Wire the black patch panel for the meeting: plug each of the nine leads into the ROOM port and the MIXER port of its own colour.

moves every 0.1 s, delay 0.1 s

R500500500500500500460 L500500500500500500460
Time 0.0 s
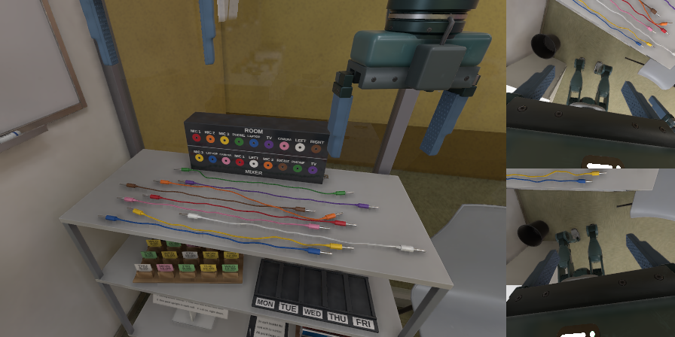C533 R540543314499600500600501504110e603501274 L472519329501600501600499505110e430485270 E497533

R501502502501500500460 L498504501501500500460
R502506504502500500460 L494511502502500500460
R504513509503501500460 L488521504504499500460
R506519514505502500460 L482532507506498501460e471508498
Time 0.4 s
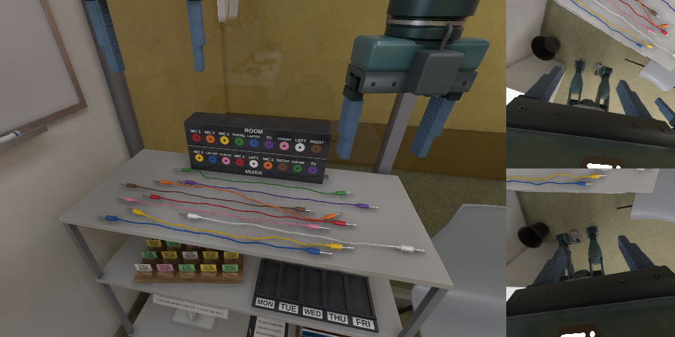C533 R541545315499600502600501504081e604501274 L470522330501600503600499505087e428485270 E497533

R509525519507502500460 L478540508508498501460e465512500
R511530522509502500460 L476544509508498501460e462517501
R511532523510502500463 L476545509509498501460e466517499
R511532524510502499500 L475545509509498501466e470515497
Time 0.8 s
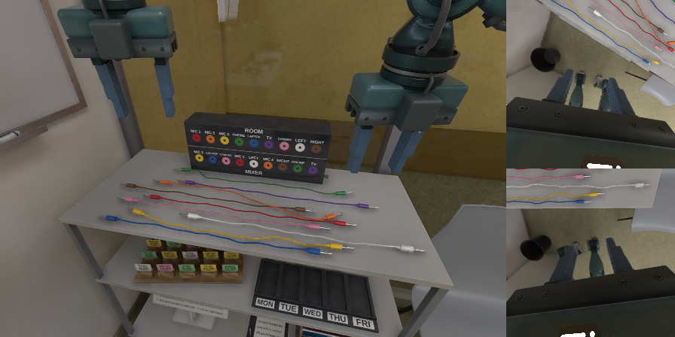C533 R545558325500599514600500501041e608507275 L459542334498599516600500509046e411492269 E497533

R512532524510502499500 L475545509509498501500e471519499
R512532524510502500500 L475545509509498501500e471522501
R512532524510502500500 L476545509509499501500e471527502
R512532524510502500500 L475544509509498501500e472530502
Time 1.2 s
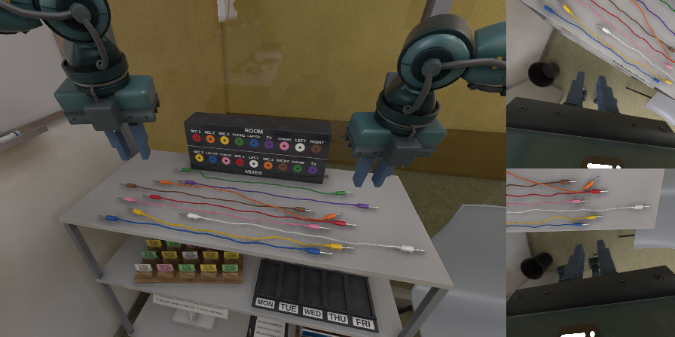C533 R550570334501596527600500498022e611512276 L450559337496596527599500512021e401498269 E497533

R511532524510502500500 L475545510509498501500e472534502
R511531524510502500500 L475545510509498501500e476532501
R511529522509502500500 L476543509509498501500e478533500
R510526519508502500500e505520506 L477541508508498501500e479536499
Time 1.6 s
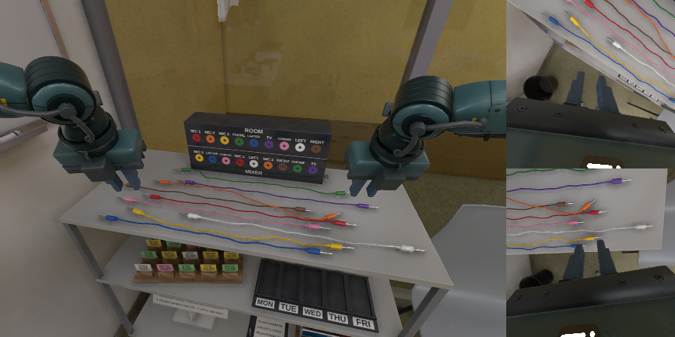C533 R555585345502591542600500495022e613519278 L438581342494591541599500515021e387515270 E497533

R508519515506502500500e504518505 L481533507507499501500e484531499
R505513510504501500500e502511503 L487523505505499501500
R503507505503501500500 L493512503
hold
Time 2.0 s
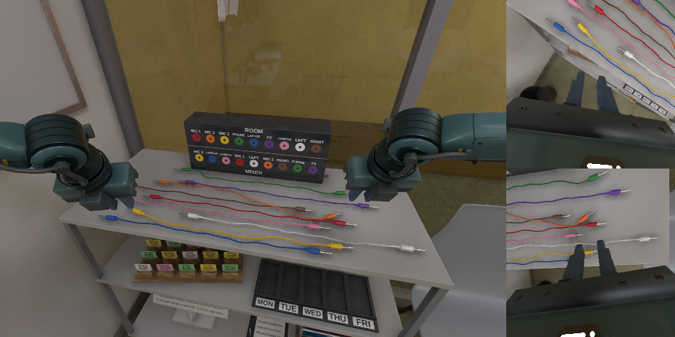C533 R558591350503588547600500493022e614524280 L432591344492588547599500516021e383524269 E497533

hold
hold
B504502498
B513506491
B525511483
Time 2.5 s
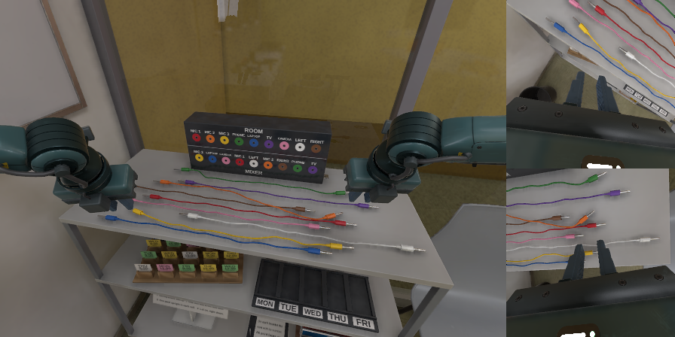C533 R558591350503588548600501492022e614524280 L432591344492588547599500517021e383524270 E497533

L499502501500500500500 B537516475
B547520469
L500501501 B554523464
B558524461
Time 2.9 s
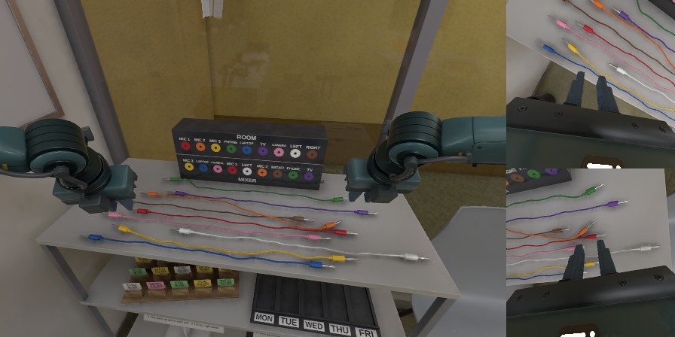C533 R558591350503588548600501492022e615524280 L432591344492588547599500516021e383524269 E497533

B558524461
L500500500 B555523463
B549520467
B541517472
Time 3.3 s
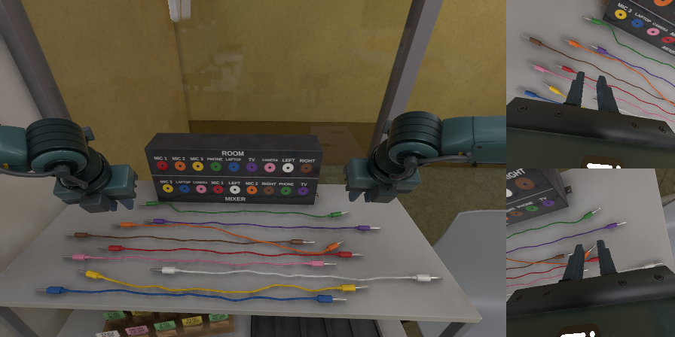C534 R558591350503588548600500492022e615524279 L432591344492588547599500516021e383524269 E497533

B530512480
B517507488
hold
hold
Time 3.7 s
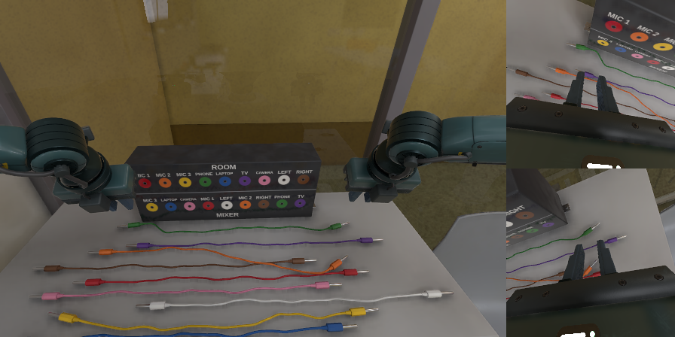C534 R558592350503588548600500492022e615524279 L432591344492588547599500517021e383524269 E497533

hold
hold
hold
hold
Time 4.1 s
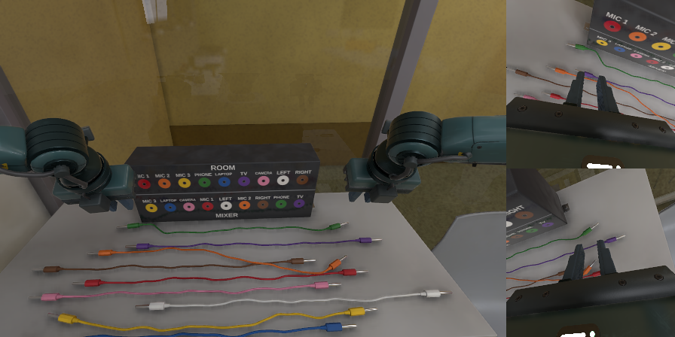C533 R558591350503588548600500492022e615524280 L432591344492588547599500516021e383524269 E497533

hold
E503510
E509526
E512536
E511531
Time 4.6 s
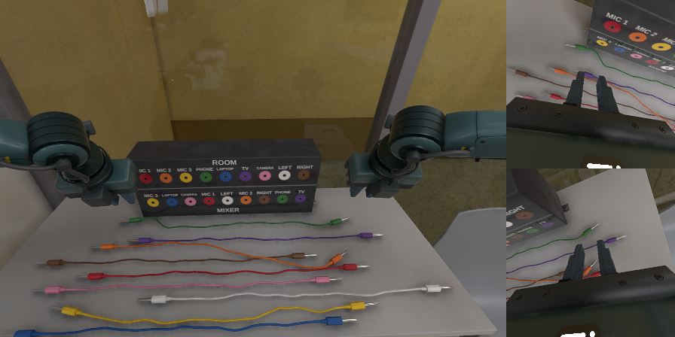C535 R559590349504588548600500491022e615523279 L433590345492588547599500515021e383523271 E498535

hold
hold
hold
hold
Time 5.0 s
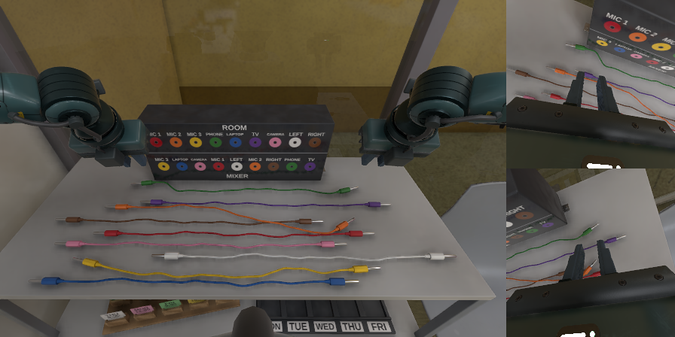C542 R564588348506588548599500488022e617521275 L438588348494588548599500512021e385521275 E500541

hold
hold
R500504502500503500500
R500508504500507500500
R499513507500513500500
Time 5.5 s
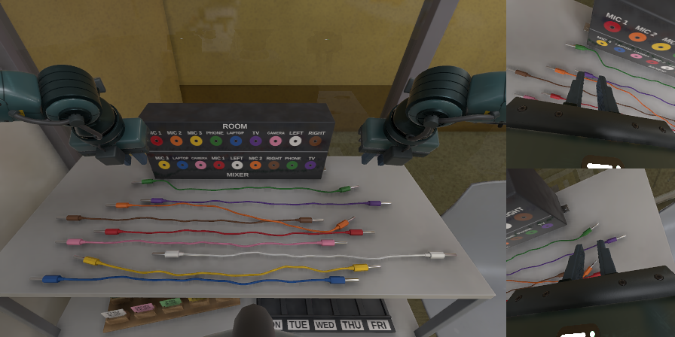C542 R564589348507588547599501484022e617521275 L438588348494588548599500512021e385521276 E500541

R499517508500517500500
R499520509500519500500
R499520510500519500500
R499520510500520500500
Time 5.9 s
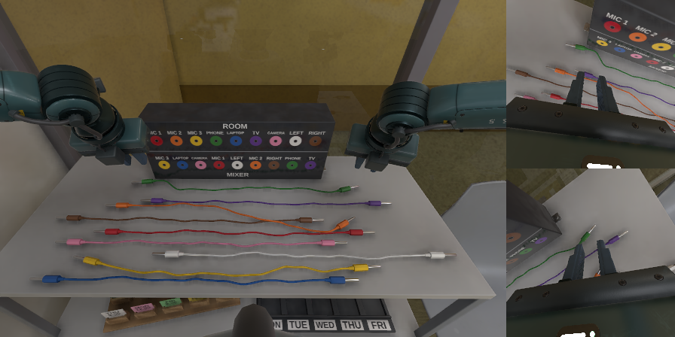C542 R563596352518588544592500460022e611522283 L438588348494588548599500512021e385521275 E500541

R499520509500520500500
R499521509500519500500
R499520509500519500500
R498520509501519500500
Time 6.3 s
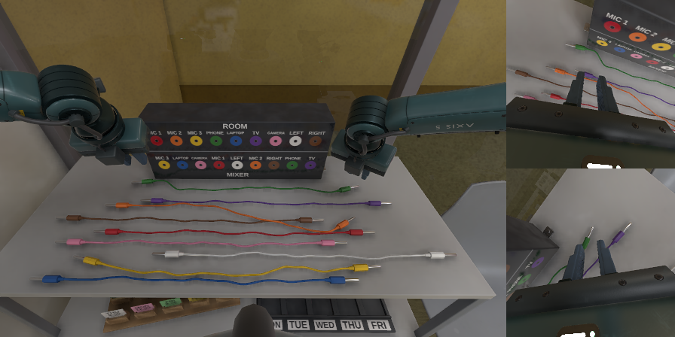C542 R563606356532588535574500433022e599527294 L438588348494588548599500512021e385521275 E500541

R498520509501519499500e476511517
R498520508500519499500e475512516
R498519508500518500500
R498515506500515500500
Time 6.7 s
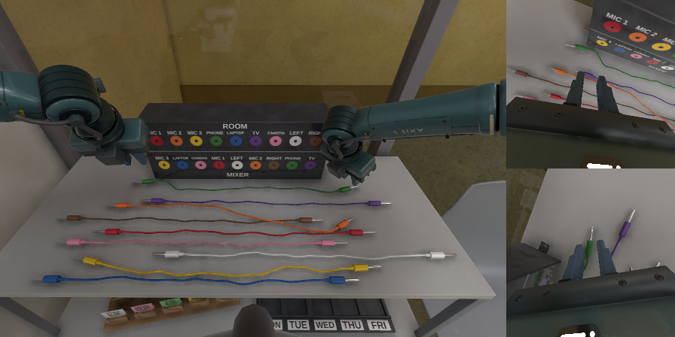C542 R562615359541588525553500415022e590532300 L438588348494588547599500512021e385521275 E500541

R499510504500510500500
hold
R500501501500501500500
hold
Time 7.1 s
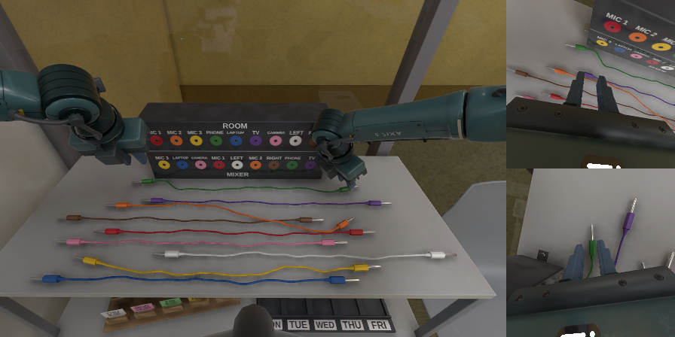C542 R562618360543588521544500410022e586535302 L438587348494588548599500512021e385521275 E500541

R500500500
hold
hold
R501500500
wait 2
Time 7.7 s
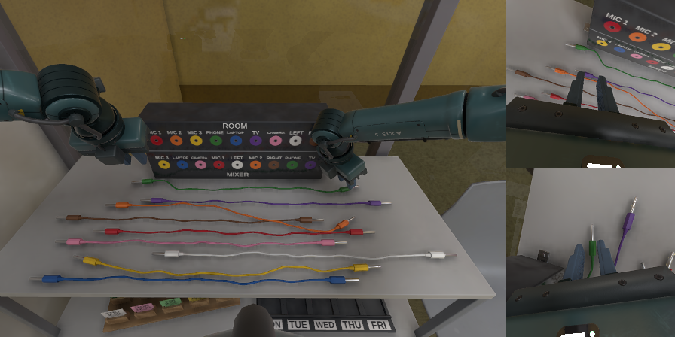C542 R562618361543588521544500410022e586535302 L438587348494588548599500512021e385521275 E500541

hold
R500501500
R499503499500501500500
R499505499
R499506499500501500500
R499506499
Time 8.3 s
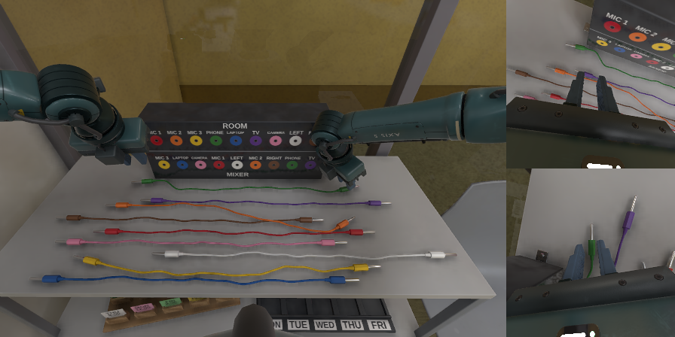C542 R561619360543588521544499410022e586535302 L438587348494588548599500512021e385521275 E500541

R499506499
R499506500
R500506500
R500506500
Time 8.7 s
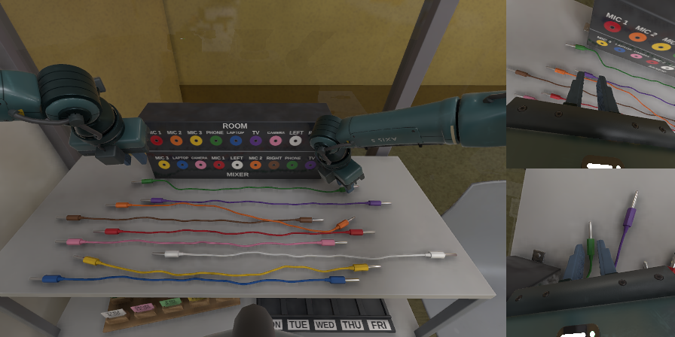C542 R561621360543588520543500410022e585537303 L438587348494588548599500512021e385521275 E500541

R500506500
R499506500
R500506500
R500506500
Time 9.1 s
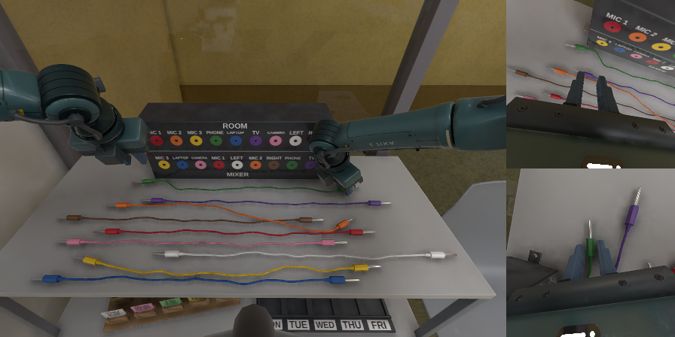C542 R561624360543588520543500410022e585539303 L438587348494588548599500512021e385521275 E500541

R500500500
hold
hold
hold
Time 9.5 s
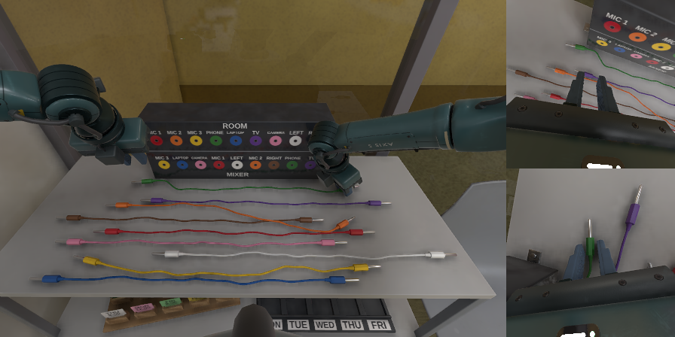C542 R561624360543588520543500410022e585539303 L438587348494588548599500512021e385521275 E500541

hold
hold
R501500500500500500478
hold
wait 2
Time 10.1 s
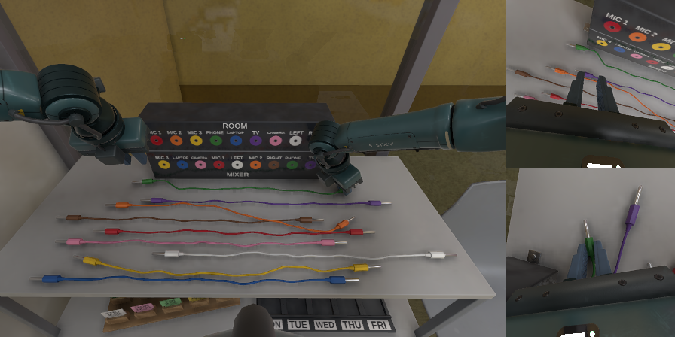C542 R561624360543588520543500410013e585539303 L438587348494588548599500512021e385521275 E500541

R500499499
R500493499
R500488500
R500491500
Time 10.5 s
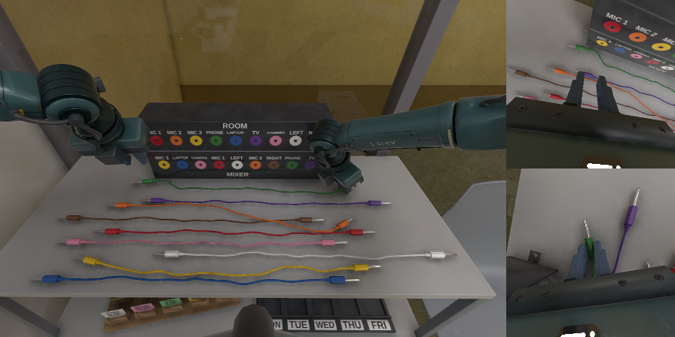C542 R561622360543588520543500410012e585538303 L438587348494588548599500512021e385521275 E500541

R500497500
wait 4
R499500501
hold
hold
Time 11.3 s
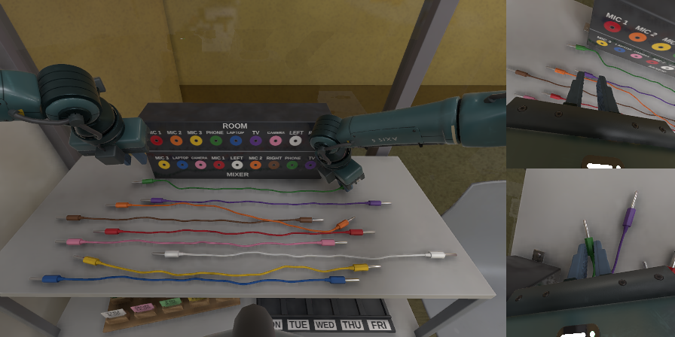C542 R561621360543588520543500410012e585537303 L438587348494588548599500512021e385521275 E500541

hold
R498496499500499500500 L497502497500497500500
R496492498500496500500 L494505493500493500500
R493486498501492500500 L490508488500489500500
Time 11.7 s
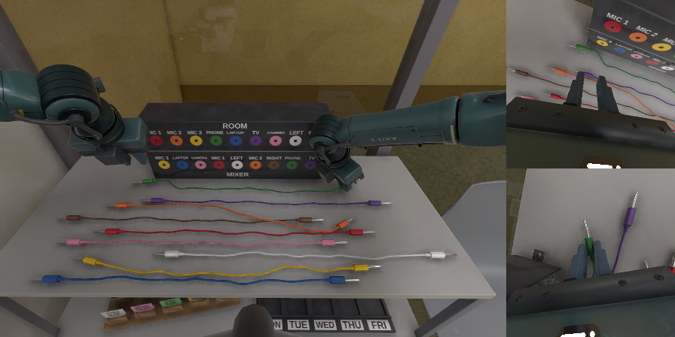C542 R561620360543588521544500410012e585536302 L437588347493588547599500513021e385521275 E500541

R490482497500489500500 L487511483500485500500e494508496
R486480497500487500500 L485512481500482500500e492513496
R482481496500486500500 L484513480500482500500
R479484494500486500500 L484513480500482500500
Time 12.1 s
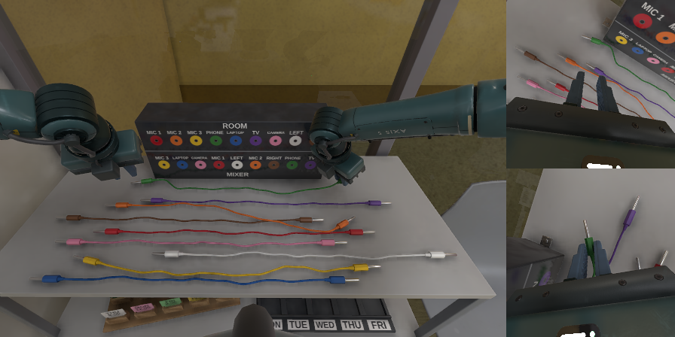C542 R555612359539588529559500419012e588530301 L432593340482588544593500537021e382525273 E500541

R477486493500486500500 L484513480500482500500
R475488492500485500500 L483513480500481500500
R474489492500485500500 L484513479500481500500
R474489492500485500500 L484513479500482501500e494514496
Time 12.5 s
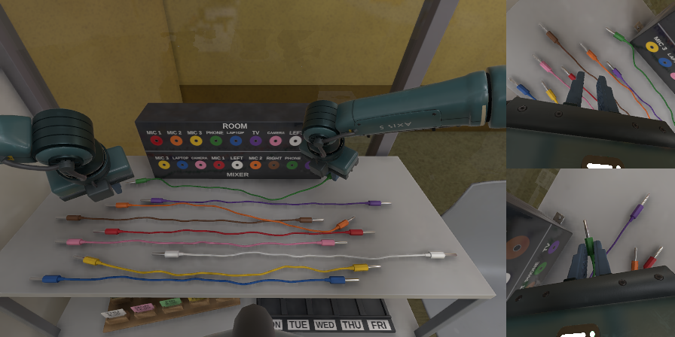C542 R545606355532588536575500434012e587526300 L424598331471588538580500561021e380528271 E500541

R474490493500486500500 L484513480500482501500
R476494493500486500500 L484513480500482500500
R477499493500485500500 L485513479500482500500
R480506494500485500500 L485513479500481500500
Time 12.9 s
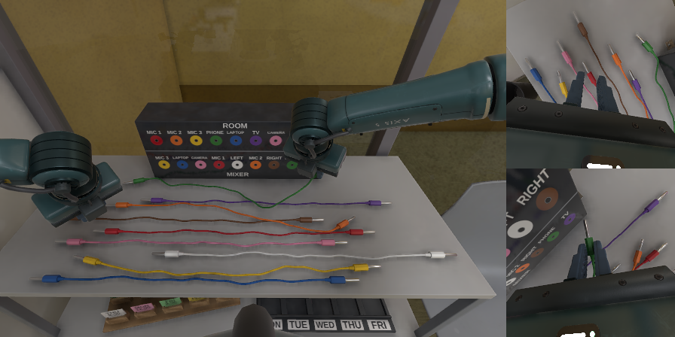C542 R536603353525587542586500449012e585524300 L419603323463588531563500577021e378532270 E500541

R482511496500486500500 L485513479500481500500
R486514499500486500500 L485513479499482500500
R489513503500485500500 L486513479499482500500
R494511507500485500500e502503500 L486513479500482500500
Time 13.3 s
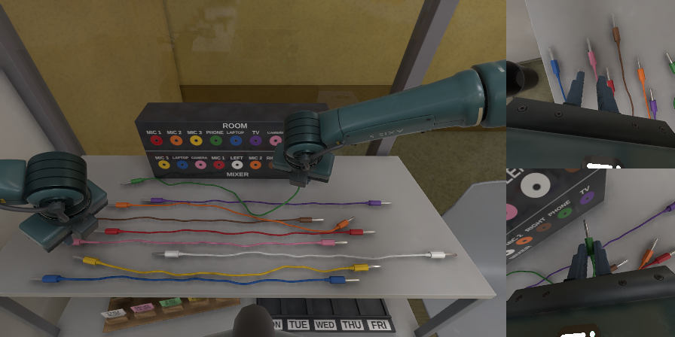C542 R528606351515587546595500469012e584526301 L412609314456588519540500592021e376535267 E500541

R497509510500486500500 L486513479500482500500
R498507511501486500500 L486513479500482500500
R499507510500488500500 L487512480500483500500
R499505508500491500500 L490509485500487500500
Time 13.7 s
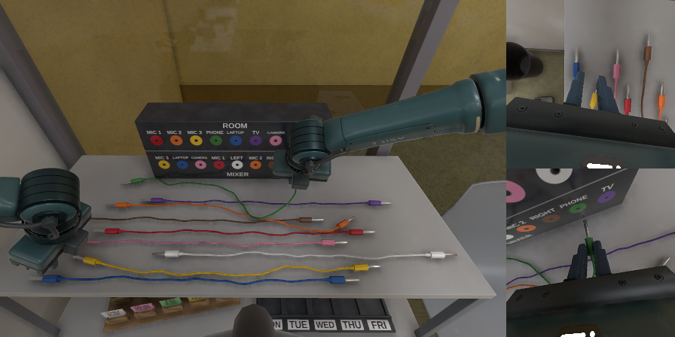C542 R526610355505587549599500490012e585528301 L406614305452588507514500599021e374539264 E500541

R499503505500494500500 L493506490500491500500e495507492
R500502503 L496503495
hold
L500500500500500500500
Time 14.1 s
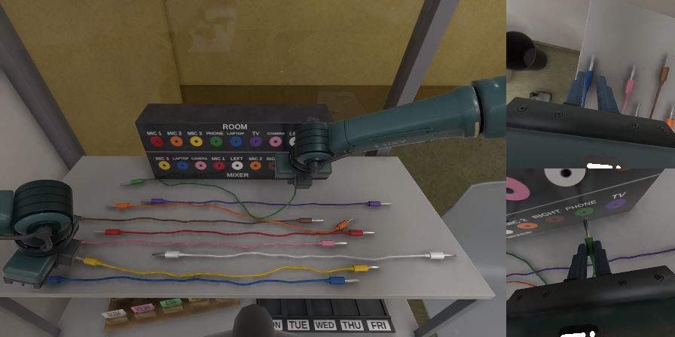C542 R526613357500587549600500500012e586529301 L403618300452588500500500600021e372542260 E500541

hold
hold
R500499501 L501502500
R501499503499500500500 L501505500
R501499505 L501506500
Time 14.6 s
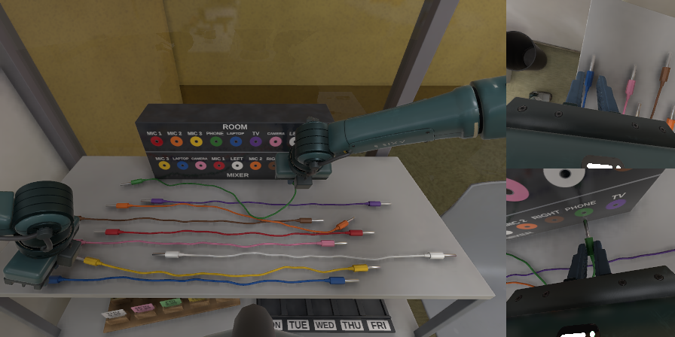C542 R526613357500587549600500499012e586529301 L403618300452588500499500600021e372542261 E500541

R500500505499500500500 L501506500
R500500504 L500506500
R500500504 L500506500
R500500504 L500506500
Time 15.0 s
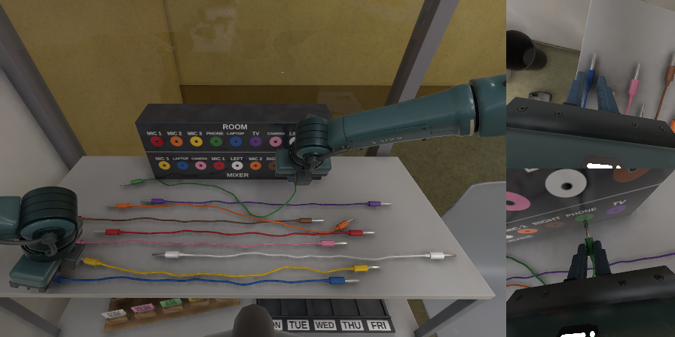C542 R526613360500588548600500500012e586530301 L403621300452588500500500600021e373543262 E500541

R500500504 L500506500
R500500504 L500506500
L500505500
R500501502 L500505500
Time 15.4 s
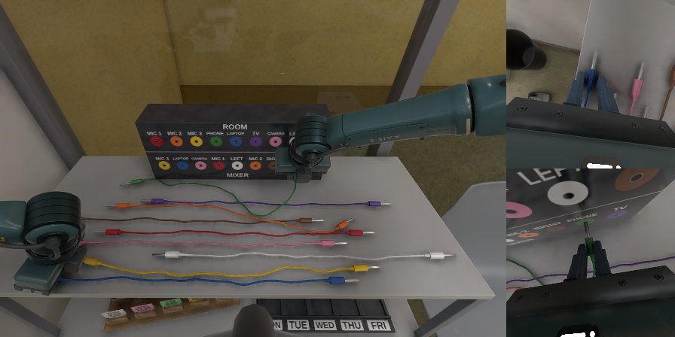C542 R526613361500588548600500500012e585530302 L403624300452588500499500600021e373544263 E500541

R500501502 L500506500
R500501502 L500508500
R500500500 L500501500
hold
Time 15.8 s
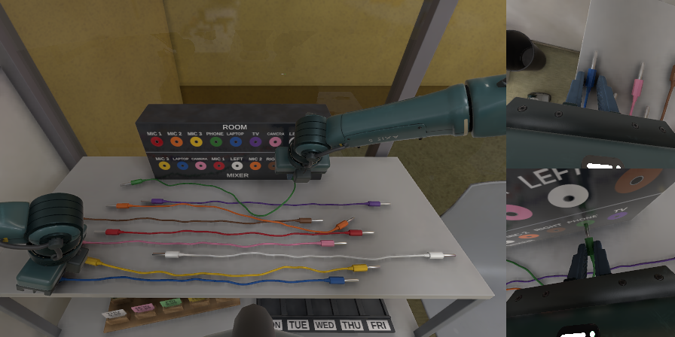C542 R526613362500588548600500500012e585530302 L403624301451587500499500600022e373544264 E500541

hold
hold
hold
hold
R500500506 L500500500500500500478
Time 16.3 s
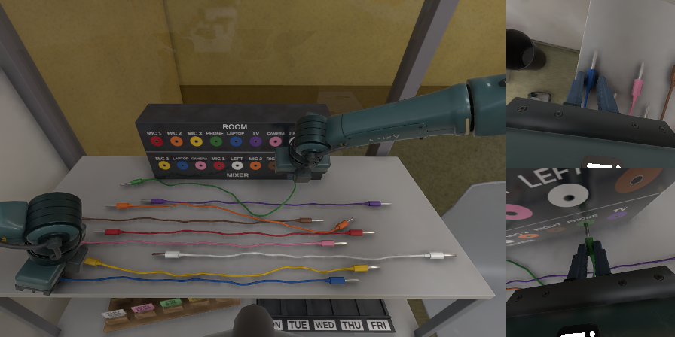C542 R526613361500588548600500500012e585530302 L403624300452588500499500600021e373544263 E500541

R500500513
R500500516
R500500518
R501500519
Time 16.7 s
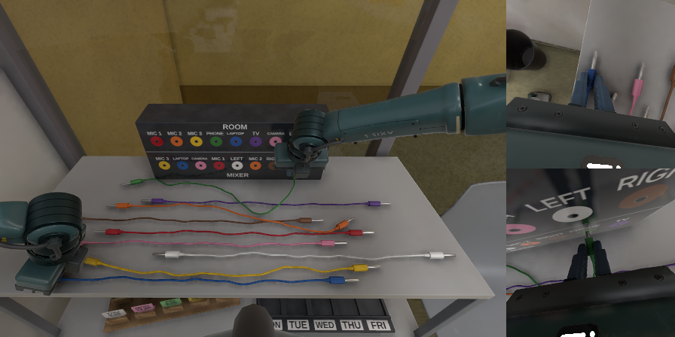C542 R526613365500588547600500499012e584531303 L403624300452588500499500600012e373544263 E500541

R501500522
R501500518
hold
hold
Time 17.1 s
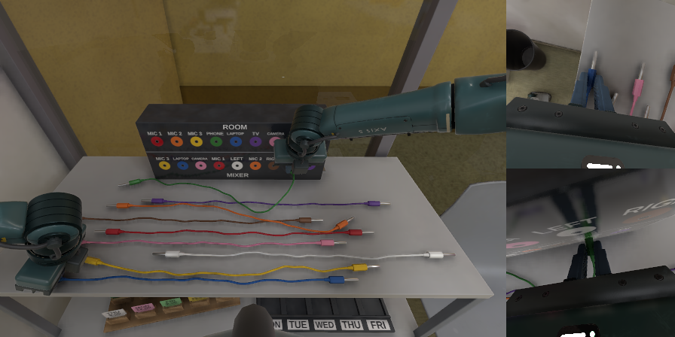C541 R526613368500589546600500500012e582532304 L403624301452588500499499600012e373544264 E500541

hold
hold
L500502502
L500502503
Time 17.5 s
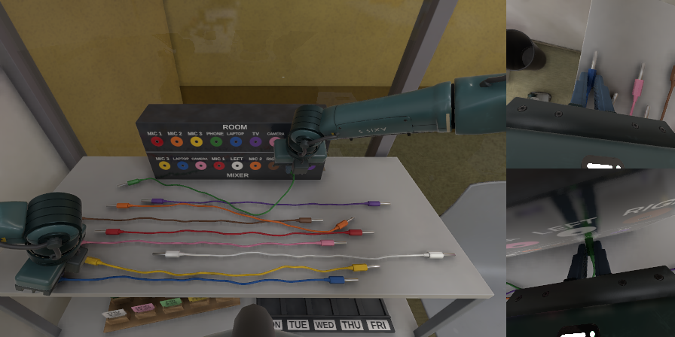C541 R526613368500589546600500500012e582532304 L403624301452588500499500600012e373544264 E500541

hold
hold
hold
R501500507 L499494502
R500500501 L499489502
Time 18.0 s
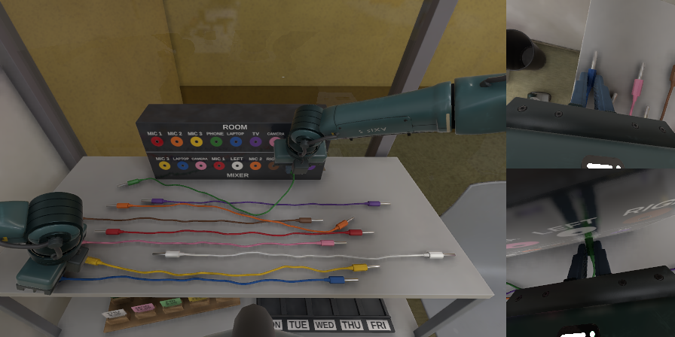C541 R526613368500589545600500500012e582532304 L403624301452588500499499600012e373544264 E500541

R500500500 L500491501
R500500500
hold
hold
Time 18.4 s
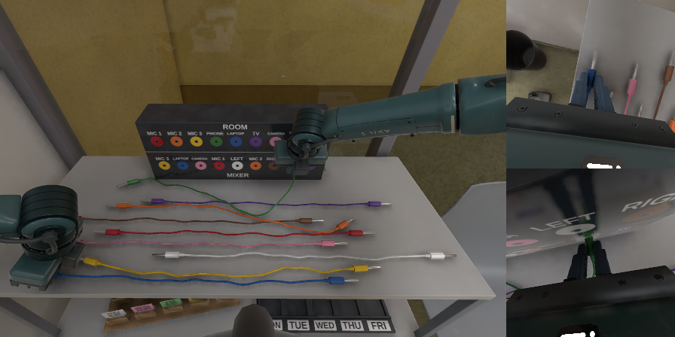C542 R526613367500588547600500499012e583532303 L403621301452588500500500600012e373543262 E500541

L500500500
hold
L500499498
hold
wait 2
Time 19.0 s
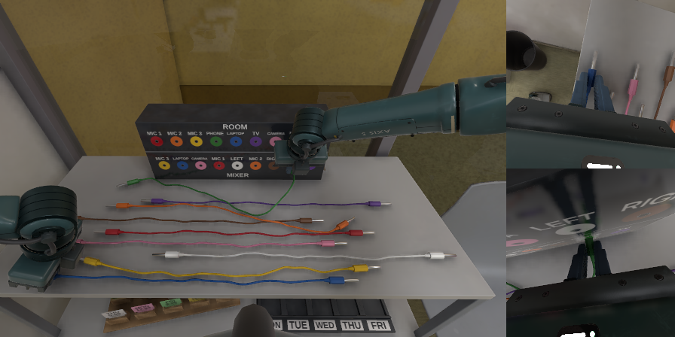C542 R526613367500588547600500500012e583532303 L403620300452588500499500600012e372543261 E500541

R500500499500500500510
hold
R500499500
hold
R500498499 L502498501500501500500
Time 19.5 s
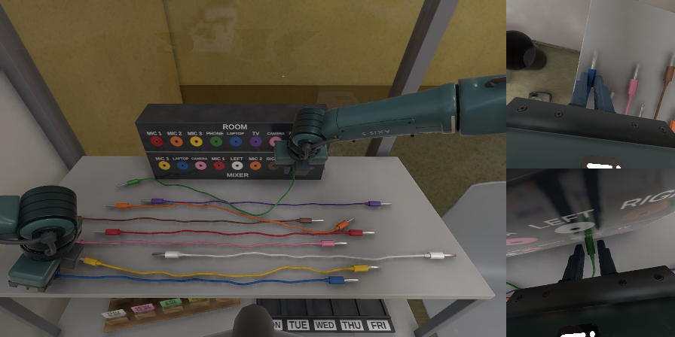C542 R526613367500588547600500500022e583532303 L403620300452588500499500600012e372543261 E500541

R500494497 L504495504500504500500
R501488493501501500500 L507489508500508500500
R503484488500504500500 L511483513500512500500
R505483485500509500500 L516480518500514500500
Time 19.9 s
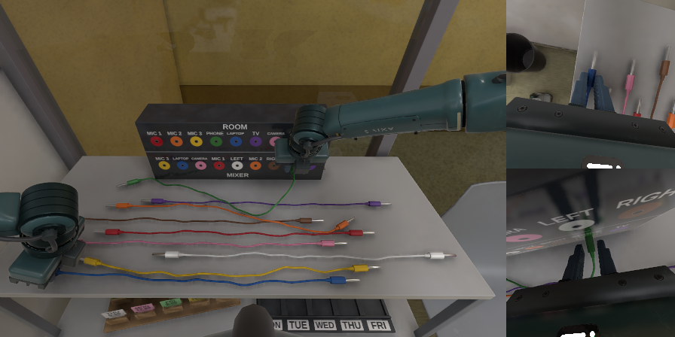C542 R526610366500588548600500499022e584530302 L405618302452588503505500600012e373543262 E500541

R507486483500513500500 L519481521500516500500
R509490482500516500500 L520485522500517500500
R510493481500518500500 L522489524500517500500
R512495481500519500500 L523491525500517500500
